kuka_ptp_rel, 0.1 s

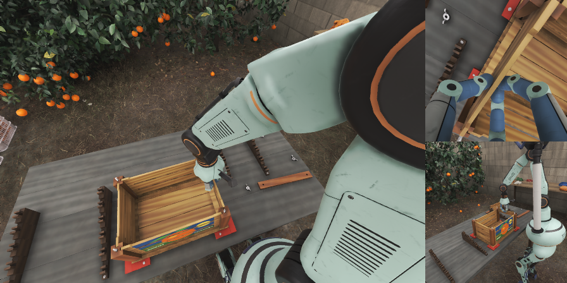R joints -24 4 134 -12 39 -57, 285 107 172, -1 -9 -100, 0 100 -9, 3, tips 0 -12 147, 7 5 145, -5 5 146. Torso joints 277. Base. Head -18 52. Camera 44 186 721, 59 -20 -79, -32 -95 0

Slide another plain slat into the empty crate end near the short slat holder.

PTP_REL {A1 0.16, A2 2.29, A3 0.51, A4 -0.99, A5 -2.73, A6 1.04}
GRIP(0.0)
